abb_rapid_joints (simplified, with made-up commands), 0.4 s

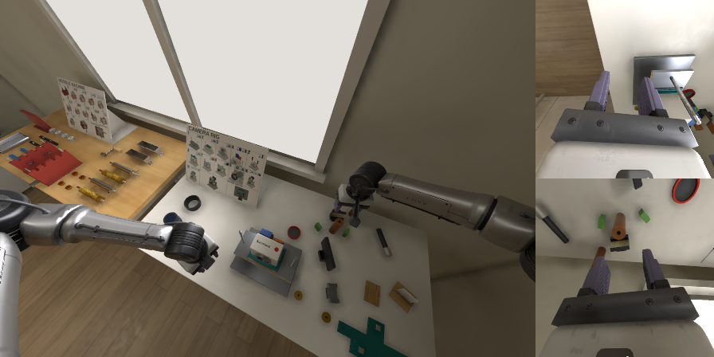R joints 94 36 -115 89 -86 67 -129, 572 -216 209, 0 0 -100, 0 100 0, 52. L joints 88 55 -118 135 67 -70 -34, 335 224 176, 0 -1 -100, 87 -48 1, 44. Torso joints 458. Base. Camera 233 12 779, 59 9 -80, 16 -99 0
T_ROB_R: MoveAbsJ [94.2,35.9,-115.3,88.9,-85.8,67.3,-128.7], v10, fine, tool0;
T_ROB_R: g_MoveTo 51.6;
T_ROB_L: MoveAbsJ [87.6,54.6,-118.3,134.9,66.6,-69.6,-34.2], v10, fine, tool0;
T_ROB_L: g_MoveTo 44.4;
Set_torso [458.0];
Set_base [0.0,0.0,0.0];

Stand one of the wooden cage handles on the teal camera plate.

T_ROB_R: MoveAbsJ [86.9,34.5,-118.1,84.2,-89.6,60.1,-129.8], v300, fine, tool0;
T_ROB_L: MoveAbsJ [76.1,66.1,-121.4,134.4,52.0,-64.5,-13.2], v300, fine, tool0;
Set_torso [459.1];
Set_base [-0.1,0.0,0.0];
